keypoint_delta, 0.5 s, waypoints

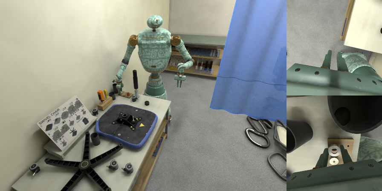R -335 1058 1636, 0 100 -1, 24 1 97, 37. L 348 905 1465, -6 97 -22, -91 4 41, 18. Base. Camera 1745, -3 57 82, 100 5 0

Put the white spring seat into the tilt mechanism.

R500464500501501505499500496 L500500500 B500500500
